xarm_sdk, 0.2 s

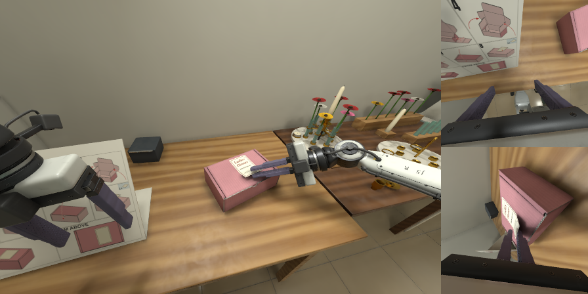R 478 -187 106, 31 82 -47, -60 -21 -77, 13. L 320 212 181, 1 -9 -100, 8 -99 9, 110. Camera 155 -14 488, 78 -12 -62, -16 -99 0
right.set_servo_cartesian([478.5, -186.9, 106.3, -121.5, 25.6, -35.7])
right.set_gripper_position(86)
left.set_servo_cartesian([320.5, 211.9, 181.0, 174.8, -0.1, 4.8])
left.set_gripper_position(729)

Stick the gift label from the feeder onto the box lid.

right.set_servo_cartesian([473.1, -189.0, 107.3, -121.5, 25.6, -35.7])
left.set_servo_cartesian([320.5, 212.0, 181.0, 174.8, -0.1, 4.8])
